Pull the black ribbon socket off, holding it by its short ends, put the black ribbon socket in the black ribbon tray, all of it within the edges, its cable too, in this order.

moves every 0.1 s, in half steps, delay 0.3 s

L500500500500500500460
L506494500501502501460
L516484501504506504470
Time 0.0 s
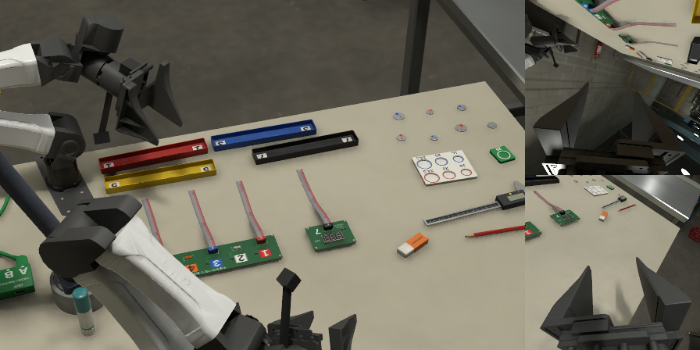C541 R522756461564541565575447460075 L455745562582524448549518585075

L536466502510512506500
L560448502516518509500
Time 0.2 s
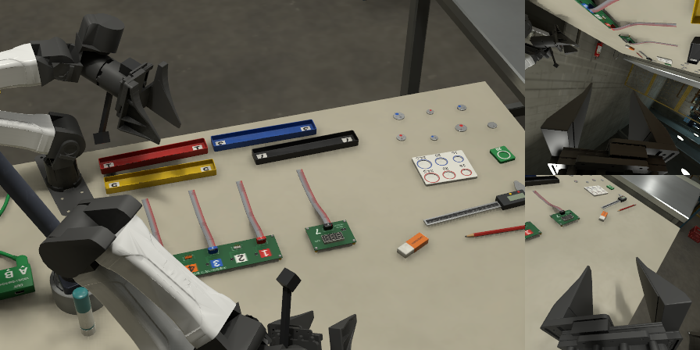C541 R522756461564541565575447460075 L455745562582525448549518585043

L582448501520522510500
L596464497520526510500
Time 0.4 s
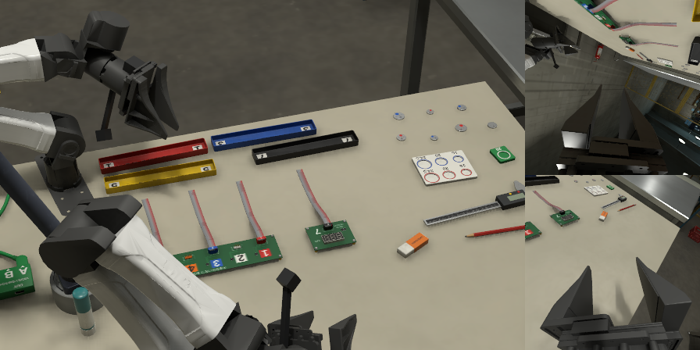C541 R522756461564541565575447460075 L458743562579528446551517584034

L600490493519526514500
L601510488519526514500
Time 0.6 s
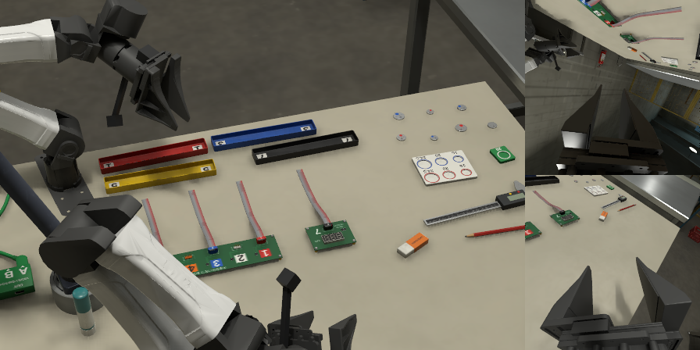C541 R522756461564541565575447460075 L466737562574534442557513581034

L601520483521528513500
L602528478519528512500
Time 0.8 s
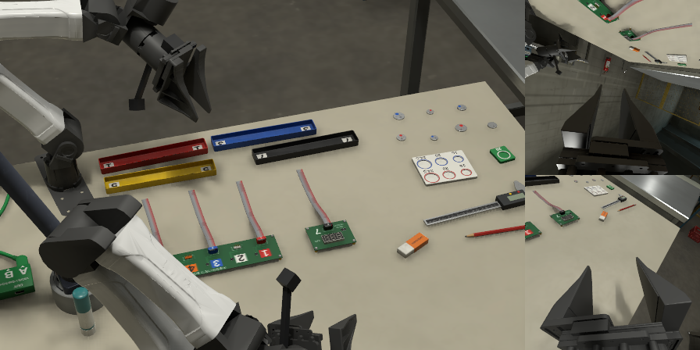C541 R522756461564541565575447460075 L476735562568540438564510577034

L602538473519526512500
L596548467518526510500
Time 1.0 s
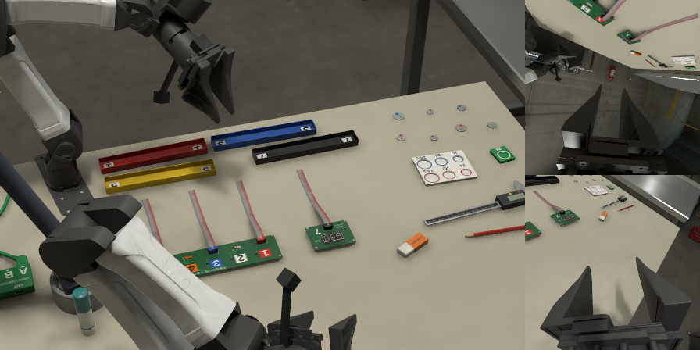C541 R522756461564541565575447460075 L486736560561546435570508571034

L587558462518528510500
L581564463519528509500
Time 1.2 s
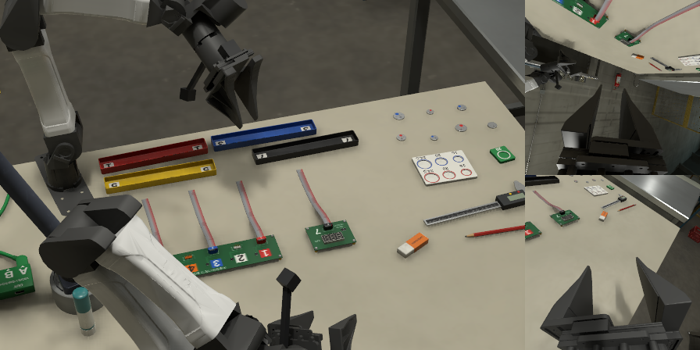C541 R522756461564541565575447460075 L497739558554552433576505565034

L574572459517528507500
L571576456516528509500
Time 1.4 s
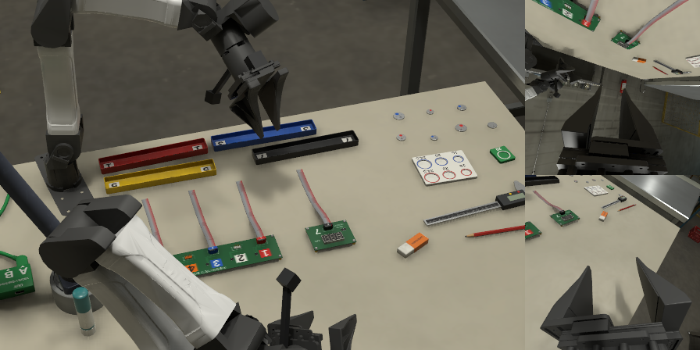C541 R522756461564541565575447460075 L506744554546557432581504558034

L561580455516528509500
L550582456516528509500
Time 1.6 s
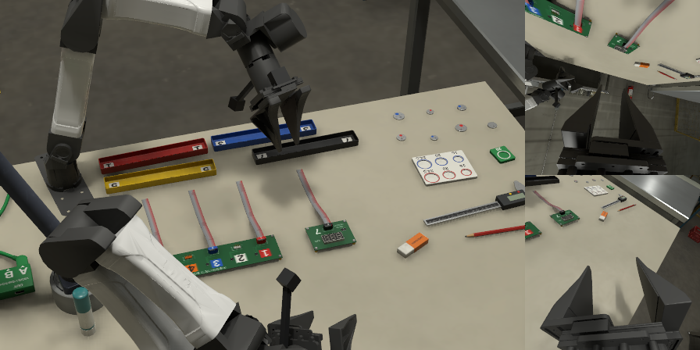C541 R522756461564541565575447460075 L513750551539561431586502551034

L536576460512526508500
L526568467510522506500
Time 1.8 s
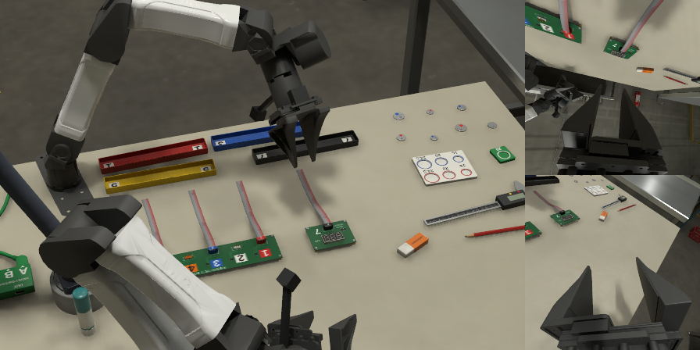C541 R522756461564541565575447460075 L520757546531565431590502543034

L514552478509516505500
L508538485506510505500
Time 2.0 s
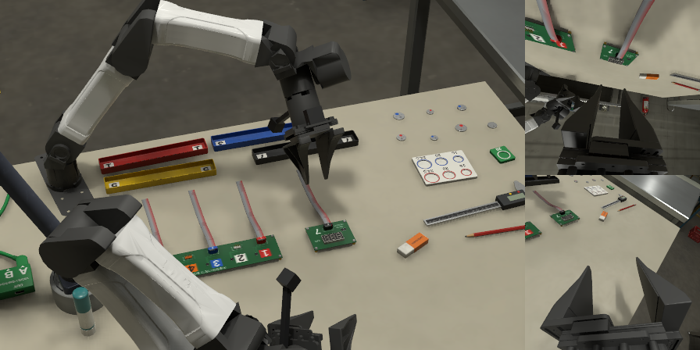C541 R522756461564541565575447460075 L524763542524569431594502535034

L504526490504506504500
L502518494503504503500
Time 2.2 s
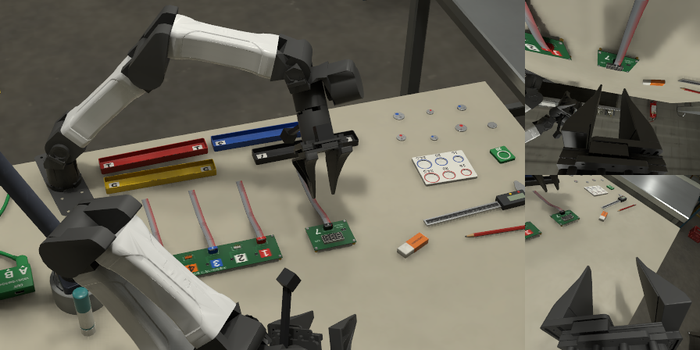C541 R522756461564541565575447460075 L526768540520571432596502530034

L500512497
hold
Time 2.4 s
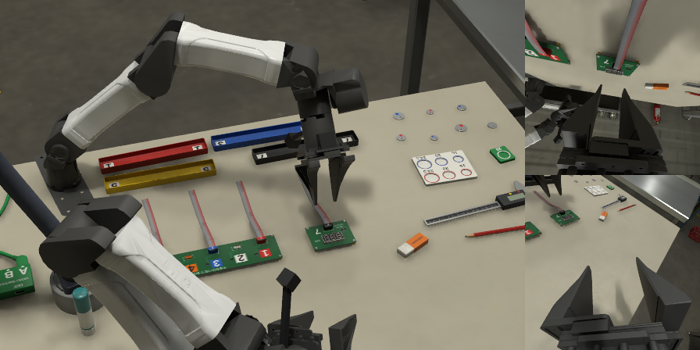C541 R522756461564541565575447460075 L526770539518571432596502528034

hold
L501514496
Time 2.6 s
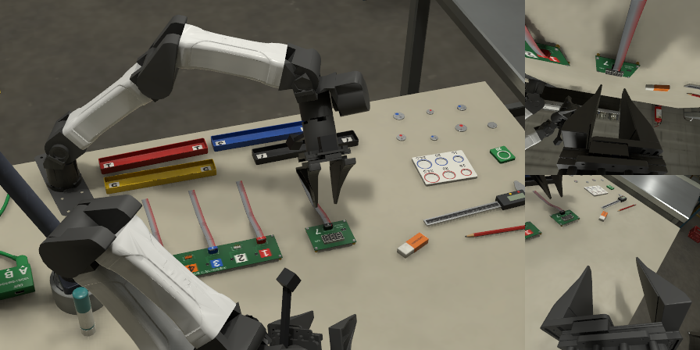C541 R522756461564541565575447460075 L526770539517571432596503527034

L500524492500500503500
L503534487500498503500
L501544484
L501548484499498504500
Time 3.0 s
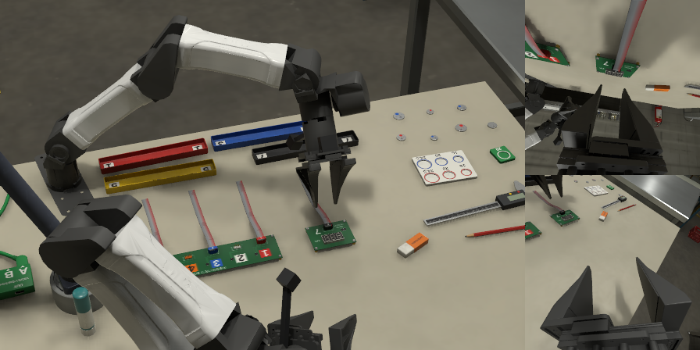C541 R522756461564541565575447460075 L526771539517571432596503527034

L499548489
L498546493
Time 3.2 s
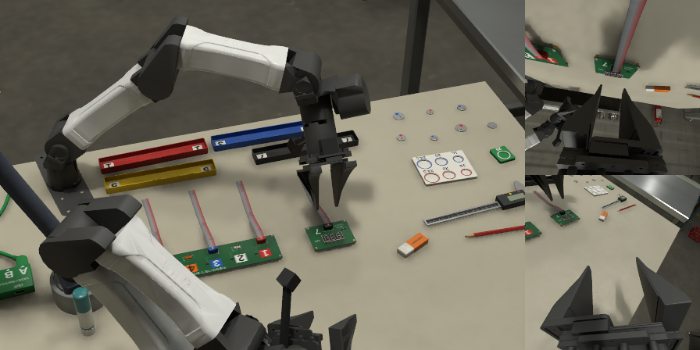C541 R522756461564541565575447460075 L527773538518571432596503528034

L496542496
L496536496
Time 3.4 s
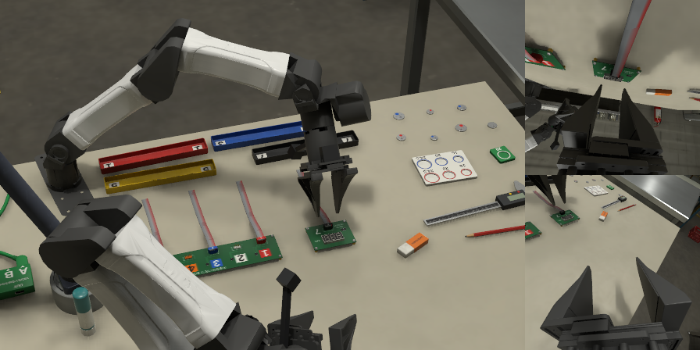C541 R522756461564541565575447460075 L527776536518571432596503528034

L496530496
L497524497
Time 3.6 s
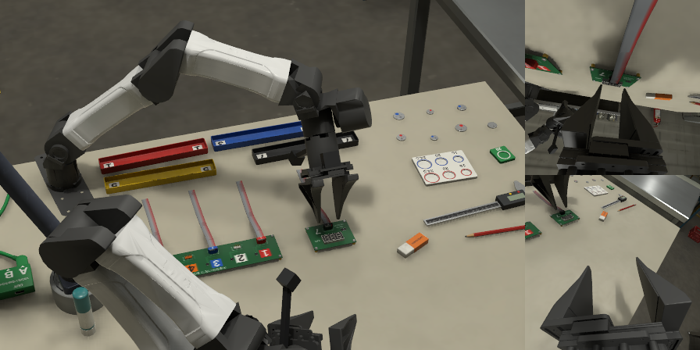C541 R522756461564541565575447460075 L528779536518571432596503529034

hold
hold
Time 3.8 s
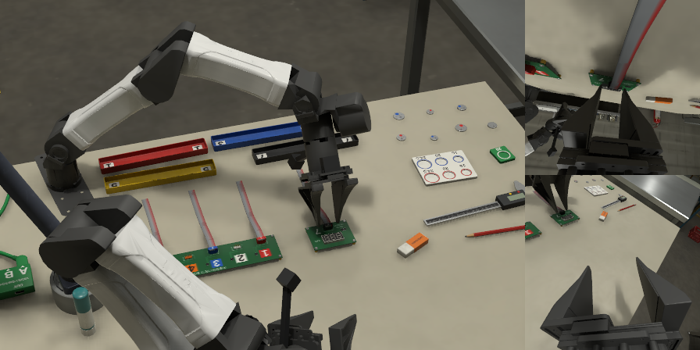C541 R522756461564541565575447460075 L528780536518571432596503529034

hold
L501510496501500501466
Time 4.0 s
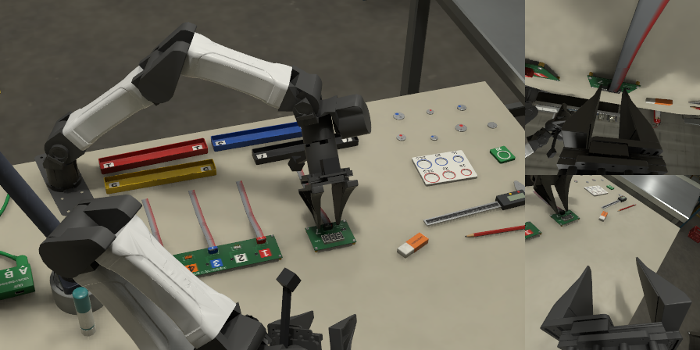C541 R522756461564541565575447460075 L528781536518571432596503529034

L505506491500500500500
L507506493
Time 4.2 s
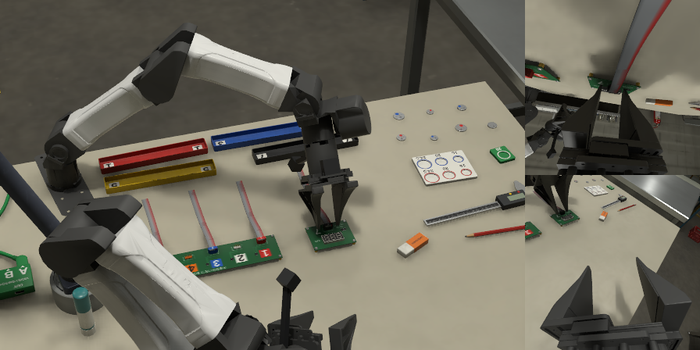C541 R522756461564541565575447460075 L528781536518571432596503529034

hold
hold
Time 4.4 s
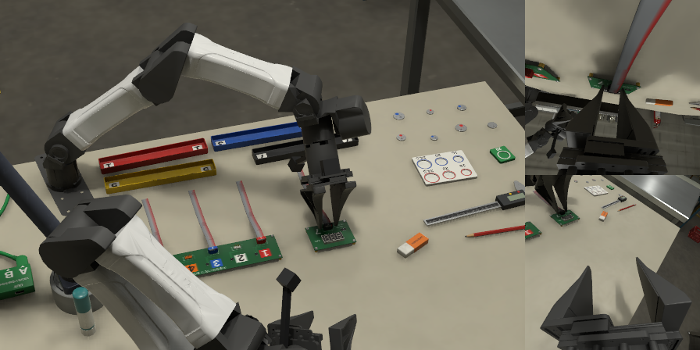C541 R522756461564541565575447460075 L528781536518571432596503529016

L507502493
L505484491498500496500
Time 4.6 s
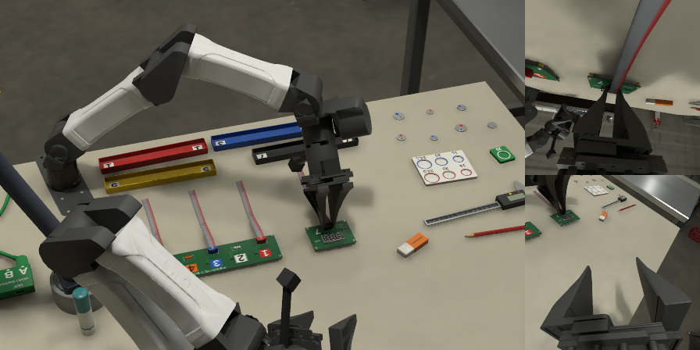C541 R522756461564541565575447460075 L528781536518571432596504529016

L508464488495502493500
L516446485492502488500
L526430480490502481500
L533412475487504475500
L541394472484504470500
L548374467482506463500
L552356463479508457500
L557340460477508453500
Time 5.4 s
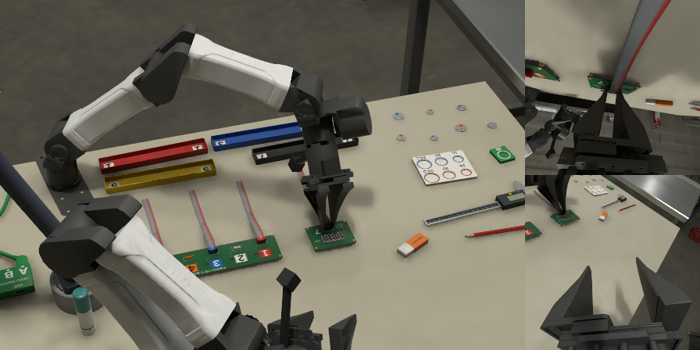C541 R522756461564541565575447460075 L528780536518571432596503529016

L558330458476510449500
L548360465480508456500
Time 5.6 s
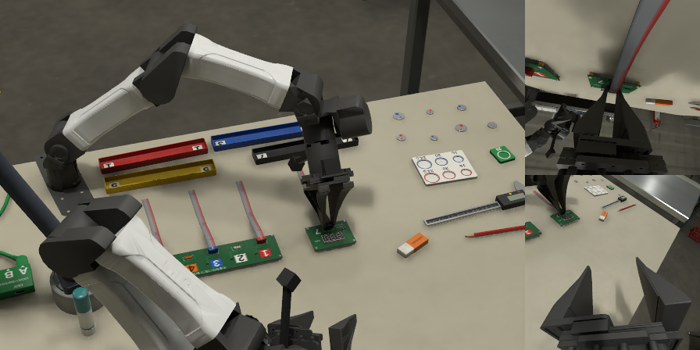C541 R522756461564541565575447460075 L528779536518571432596503529016

hold
hold
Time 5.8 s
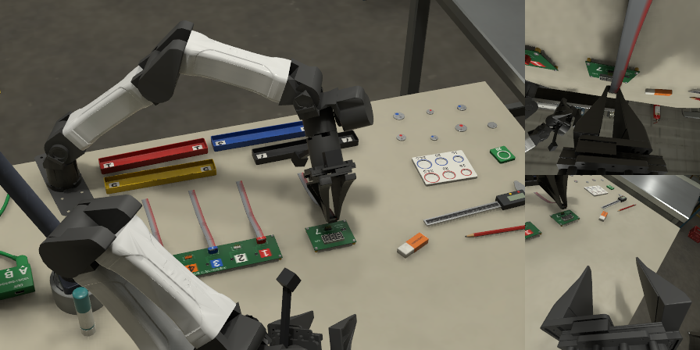C541 R522756461564541565575447460075 L533766533526563427596492527016

hold
hold
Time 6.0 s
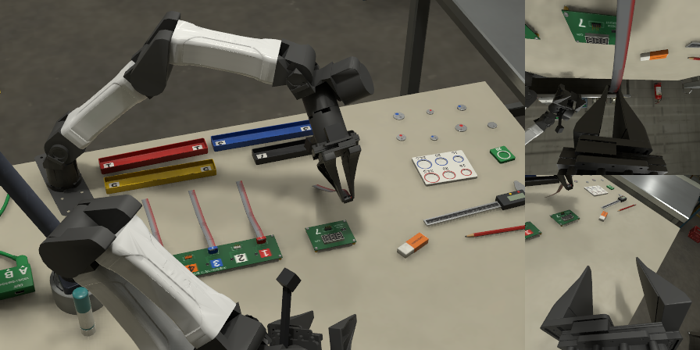C541 R522756461564541565575447460075 L536757532531558425595483527016

L495488506
L491480522497500503500
L490478529499488504500
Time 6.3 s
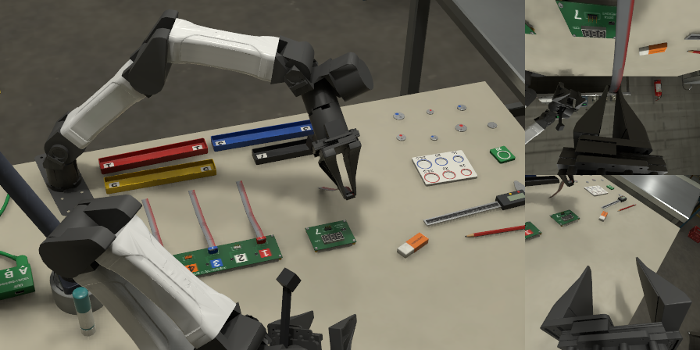C541 R522756461564541565575447460075 L536757532531558425595483527016

L494476537498472506500
L494468546498462506500
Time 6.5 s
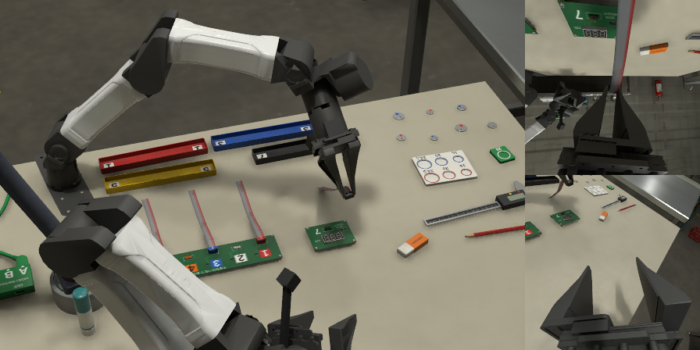C541 R522756461564541565575447460075 L535757534530559425595485527016

L494460548497458503500
L497458548499456501500
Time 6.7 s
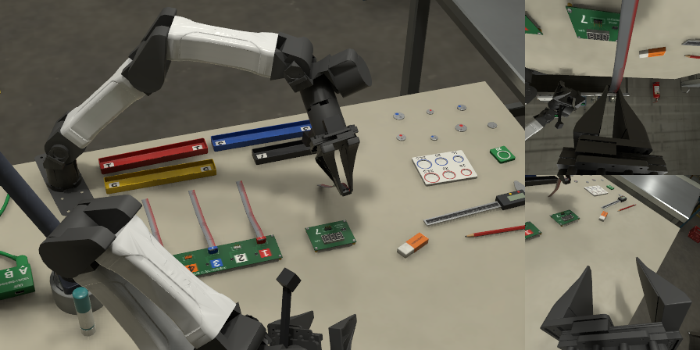C541 R522756461564541565575447460075 L534757536534559427593488534016

L496462547497456503500
L497466551498456506500
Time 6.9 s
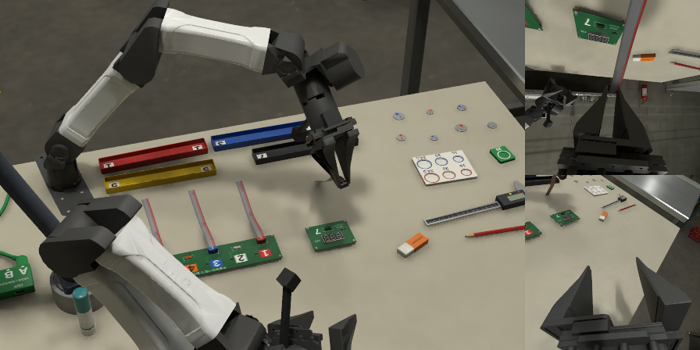C541 R522756461564541565575447460075 L534754541542560432588491547016

L493470556498456506500
L492470560499456504500
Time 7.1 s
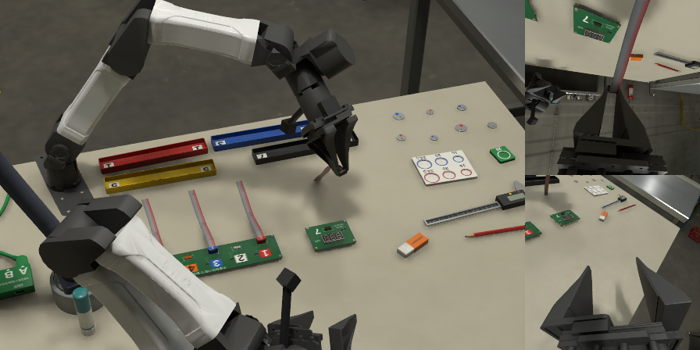C541 R522756461564541565575447460075 L533751545551560438580493559016

L491468561497456503500
L488468564498456506500
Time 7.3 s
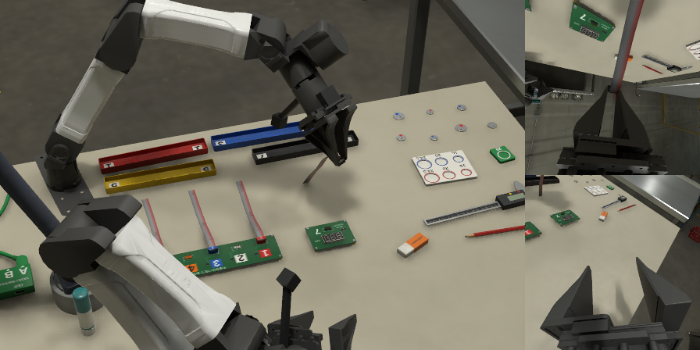C541 R522756461564541565575447460075 L533749550557562446571496570016

L484472566496456507500
L481478566496456507500
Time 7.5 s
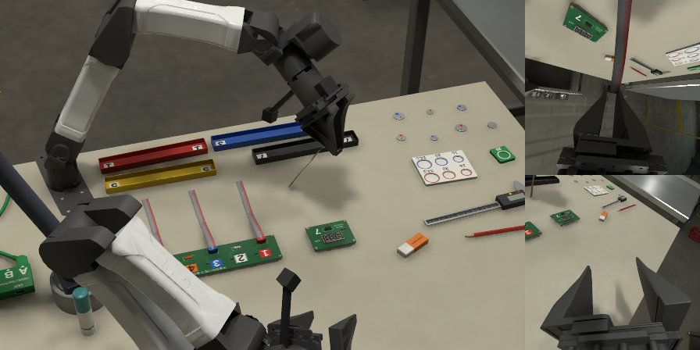C541 R522756461564541565575447460075 L532747556563563454561498579016

L480480568499456507500
L486478567498456506500
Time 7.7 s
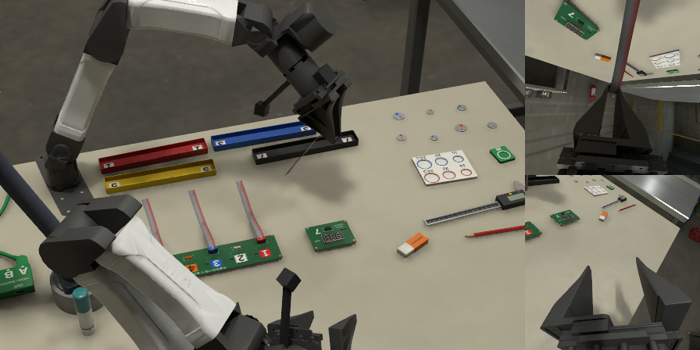C541 R522756461564541565575447460075 L531745562567564462549500587016

L488474567497456503500
L487476569496456504500
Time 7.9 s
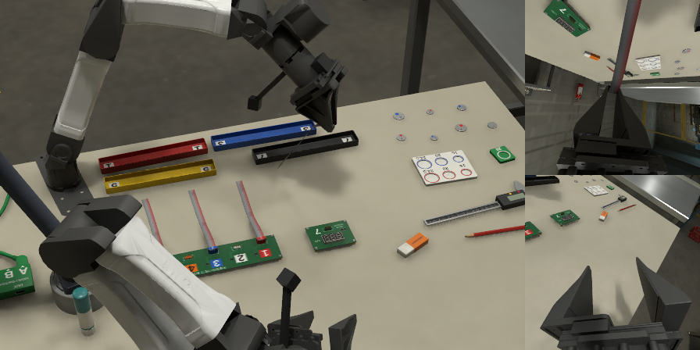C541 R522756461564541565575447460075 L530744568570566472536502593016

L486478570498456506500
L489490570498456509500
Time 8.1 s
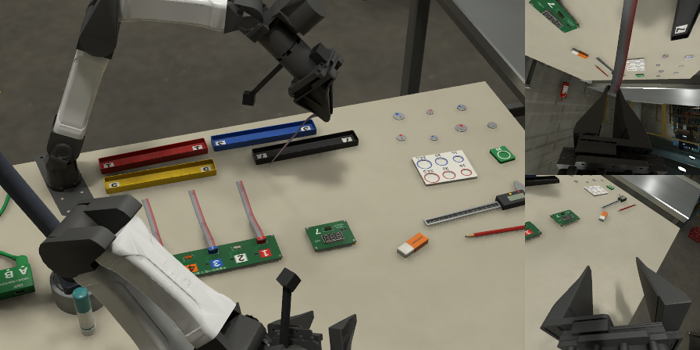C541 R522756461564541565575447460075 L529743574572567482522503597016

L493498568499458507500
L495506563498462506500
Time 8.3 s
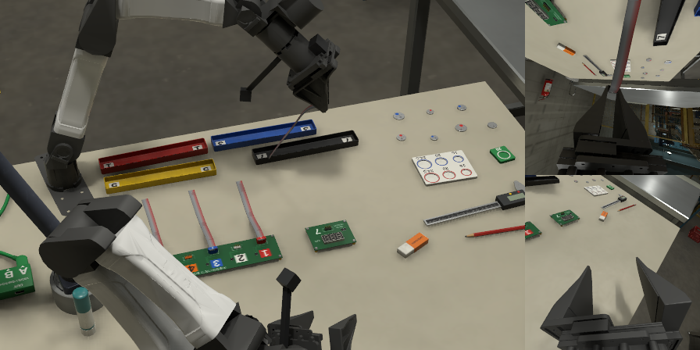C541 R522756461564541565575447460075 L527743581572569491508505600016

L495512557496466507500
L493516547498472509500
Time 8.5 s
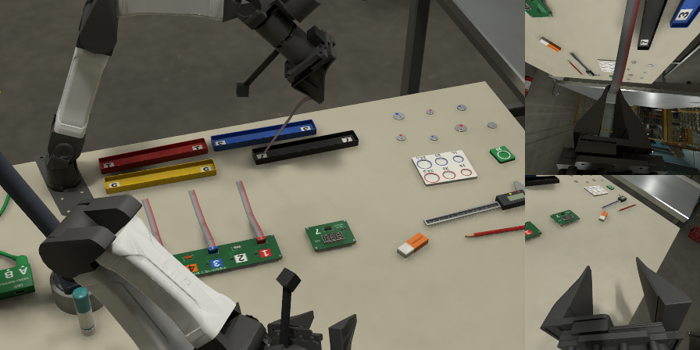C541 R522756461564541565575447460075 L526742587571571501494505600016

L495516539499478507500
L496512529499484504500
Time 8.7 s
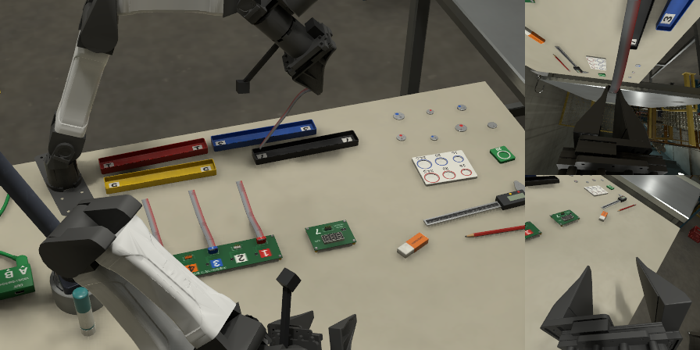C541 R522756461564541565575447460075 L526742592569572508483506598016

L498508520499488504500
L499504513
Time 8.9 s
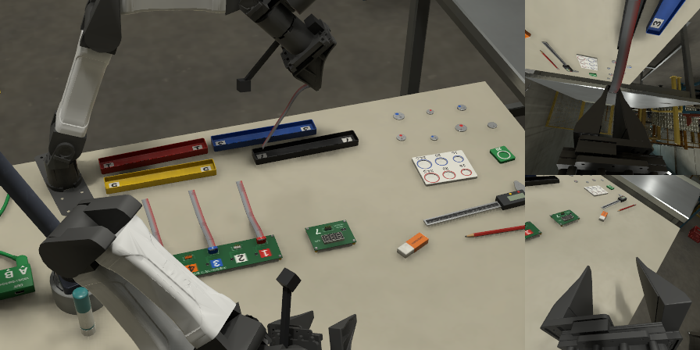C541 R522756461564541565575447460075 L525743596567573513476506597016

L500504508
hold
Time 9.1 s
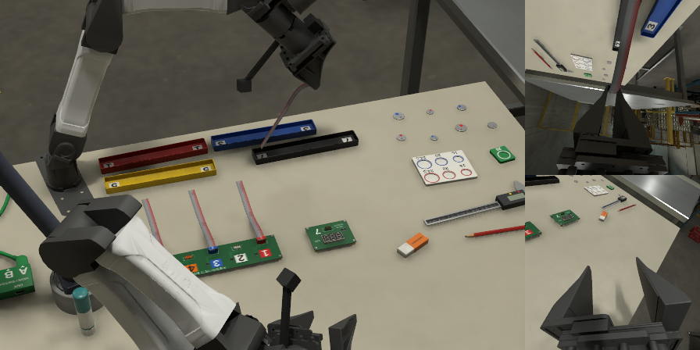C541 R522756461564541565575447460075 L525744597566574515472506596016

hold
hold
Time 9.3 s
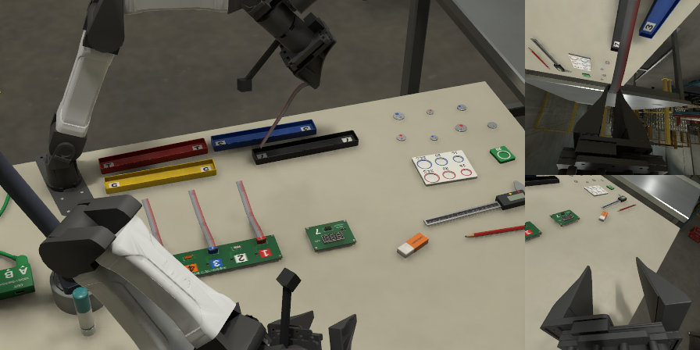C541 R522756461564541565575447460075 L525744598566574515472506596016

L505506510501496496500
L509514514501496493500
L515540513501496496500
L521558513500498500500
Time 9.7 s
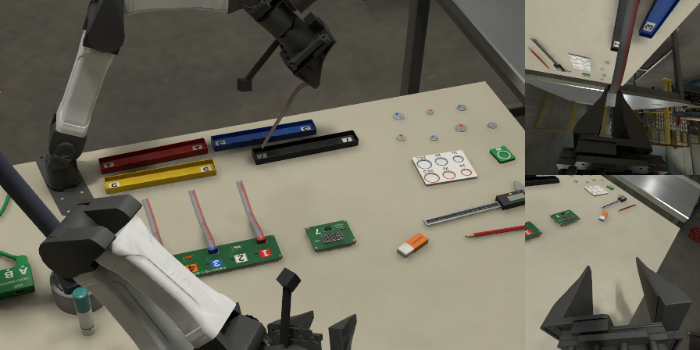C541 R522756461564541565575447460075 L525744598566574515472506596016

L536564513
L546572514501500499500
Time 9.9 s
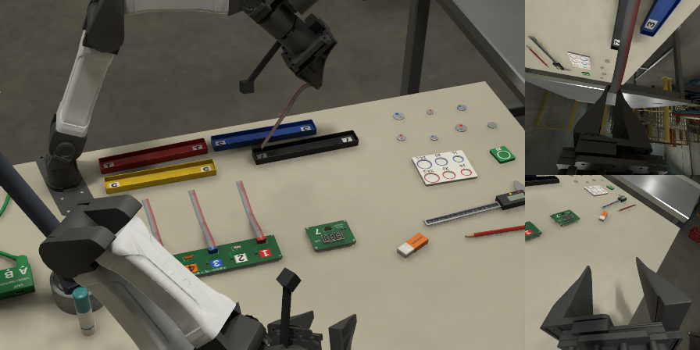C541 R522756461564541565575447460075 L526746599567572516471506596016

L552578517
L551580521500500500500
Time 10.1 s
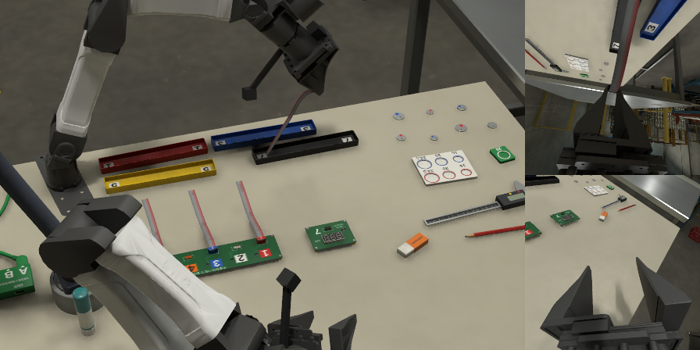C541 R522756461564541565575447460075 L529751599568572516471506596016

L545580521
L538574518
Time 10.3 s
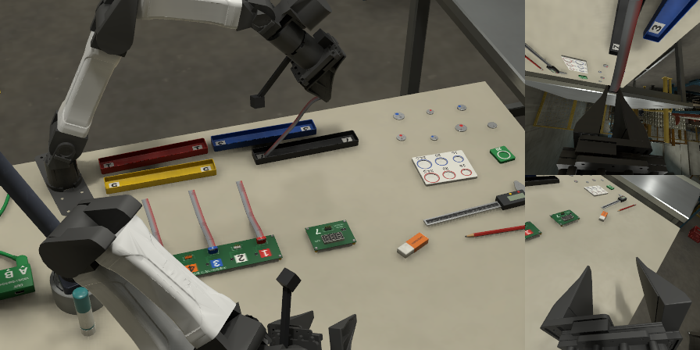C541 R522756461564541565575447460075 L533757600569571516471506596016

L526566513500500500500
L516558509499502501500
